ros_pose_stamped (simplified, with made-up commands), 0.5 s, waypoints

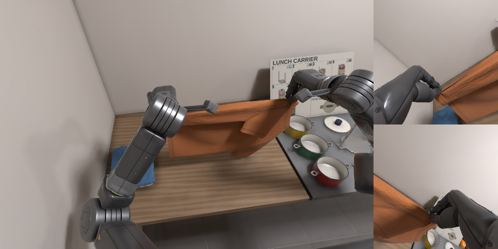R 509 -176 347, 40 0 -92, 92 -1 40, 0, tips 15 39 125, 22 50 126, 3 48 125, -12 47 122, -27 49 110. L 514 205 347, 40 -1 -92, -92 1 -40, 0, tips 14 -45 124, 22 -49 125, 7 -53 127, -12 -46 122, -28 -49 109. Base. Camera 18 216 764, 72 -8 -69, -16 -99 -4
right_pose: {position: {x: 0.5088, y: -0.1757, z: 0.3473}, orientation: {x: 0.696, y: 0.688, z: 0.147, w: 0.144}}
right_gripper: {position: 0.0000}
right_thumb: {thumb_x: 0.0153, thumb_y: 0.0393, thumb_z: 0.1248}
right_index: {index_x: 0.0222, index_y: 0.0504, index_z: 0.1257}
right_middle: {middle_x: 0.0026, middle_y: 0.0484, middle_z: 0.1254}
right_ring: {ring_x: -0.0125, ring_y: 0.0468, ring_z: 0.1220}
right_little: {little_x: -0.0272, little_y: 0.0486, little_z: 0.1096}
left_pose: {position: {x: 0.5137, y: 0.2049, z: 0.3474}, orientation: {x: -0.689, y: 0.695, z: -0.147, w: 0.143}}
left_gripper: {position: 0.0000}
left_thumb: {thumb_x: 0.0138, thumb_y: -0.0448, thumb_z: 0.1237}
left_index: {index_x: 0.0223, index_y: -0.0486, index_z: 0.1252}
left_middle: {middle_x: 0.0066, middle_y: -0.0529, middle_z: 0.1267}
left_ring: {ring_x: -0.0125, ring_y: -0.0465, ring_z: 0.1219}
left_little: {little_x: -0.0277, little_y: -0.0490, little_z: 0.1093}
base: {forward: 0.0000, left: 0.0000, turn_left: 0.000}

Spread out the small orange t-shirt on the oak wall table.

right_pose: {position: {x: 0.5019, y: -0.1751, z: 0.3769}, orientation: {x: 0.690, y: 0.688, z: 0.160, w: 0.159}}
right_thumb: {thumb_x: 0.0220, thumb_y: 0.0839, thumb_z: 0.0980}
right_index: {index_x: 0.0182, index_y: 0.0238, index_z: 0.1115}
right_middle: {middle_x: 0.0057, middle_y: 0.0355, middle_z: 0.1181}
right_ring: {ring_x: -0.0125, ring_y: 0.0467, ring_z: 0.1220}
right_little: {little_x: -0.0271, little_y: 0.0486, little_z: 0.1096}
left_pose: {position: {x: 0.5024, y: 0.2060, z: 0.3765}, orientation: {x: -0.690, y: 0.689, z: -0.158, w: 0.158}}
left_thumb: {thumb_x: 0.0218, thumb_y: -0.0852, thumb_z: 0.0973}
left_index: {index_x: 0.0175, index_y: -0.0239, index_z: 0.1112}
left_middle: {middle_x: 0.0048, middle_y: -0.0382, middle_z: 0.1187}
left_ring: {ring_x: -0.0125, ring_y: -0.0464, ring_z: 0.1219}
left_little: {little_x: -0.0276, little_y: -0.0490, little_z: 0.1093}
